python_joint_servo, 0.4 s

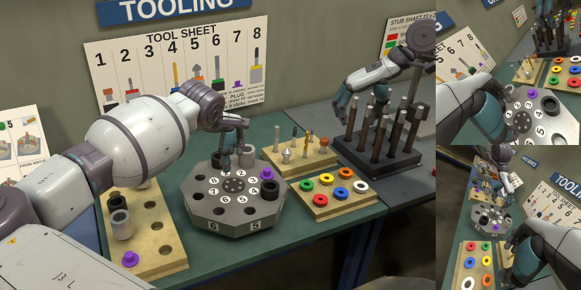R joints 106 68 -74 101 103 -61 -29, 722 -334 245, 1 0 -100, 55 84 1, 45, tips 22 25 153, 34 91 155, 9 91 154. L joints 108 38 -85 99 69 -55 25, 786 12 177, -2 -3 -100, -76 65 -1, 56, tips 22 -20 153, 34 -96 155, 9 -96 154. Torso joints 426. Base. Camera 64 318 766, 77 -29 -57, -37 -93 -4
right.servo_j([1.846, 1.193, -1.297, 1.757, 1.802, -1.068, -0.505])
right.gripper.move(0.045)
right.move_thumb(0.022, 0.025, 0.153)
right.move_index(0.034, 0.091, 0.155)
right.move_middle(0.009, 0.091, 0.154)
left.servo_j([1.893, 0.663, -1.485, 1.729, 1.207, -0.952, 0.435])
left.gripper.move(0.056)
left.move_thumb(0.022, -0.020, 0.153)
left.move_index(0.034, -0.096, 0.155)
left.move_middle(0.009, -0.096, 0.154)
torso.move(0.426)
base.move(0.000, 0.000, 0.000)

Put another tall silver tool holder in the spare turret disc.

right.servo_j([1.847, 1.192, -1.297, 1.756, 1.802, -1.070, -0.504])
right.gripper.move(0.046)
right.move_index(0.034, 0.091, 0.154)
left.servo_j([1.874, 0.836, -1.477, 1.764, 1.300, -0.915, 0.271])
